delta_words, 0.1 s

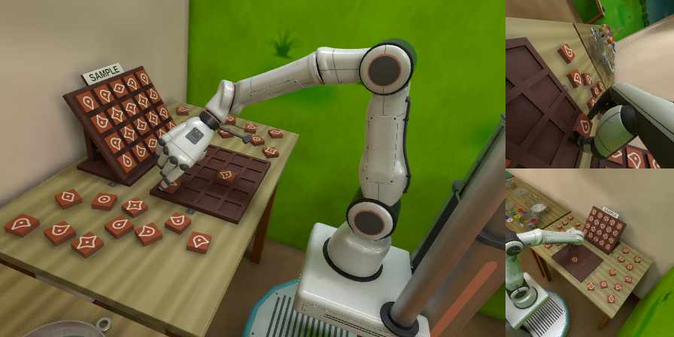R -161 559 744, -46 88 11, -33 -5 -94, 26, tips 21 32 176, 21 97 178, 9 63 89, -15 60 80, -31 59 72. Base. Camera 602, 8 55 83, 99 -14 0

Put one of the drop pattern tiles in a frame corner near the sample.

R left 1 down 3 tipaway 1 tipright 3 close 15t501513497i502489497m500500500r500500500l501499501
